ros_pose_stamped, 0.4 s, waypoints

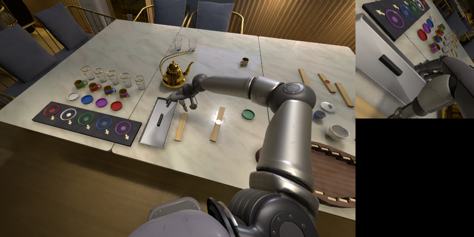R 557 -131 129, 0 0 -100, 56 83 0, 81, tips 13 -10 103, 18 89 104, 3 90 105, -11 90 102. Base. Head -15 55. Camera 123 -19 674, 55 -15 -82, -26 -97 0
pose: {position: {x: 0.5572, y: -0.1307, z: 0.1293}, orientation: {x: -0.293, y: -0.956, z: 0.001, w: 0.001}}
gripper: {position: 0.0806}
thumb: {thumb_x: 0.0125, thumb_y: -0.0104, thumb_z: 0.1033}
index: {index_x: 0.0177, index_y: 0.0890, index_z: 0.1043}
middle: {middle_x: 0.0033, middle_y: 0.0896, middle_z: 0.1053}
ring: {ring_x: -0.0105, ring_y: 0.0899, ring_z: 0.1022}
base: {forward: 0.0000, left: 0.0000, turn_left: 0.000}
head: {pan: -0.261, tilt: 0.958}

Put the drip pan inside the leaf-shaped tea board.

pose: {position: {x: 0.5568, y: -0.1306, z: 0.1296}, orientation: {x: -0.294, y: -0.956, z: 0.000, w: 0.000}}
base: {forward: 0.0153, left: 0.0378, turn_left: 0.105}
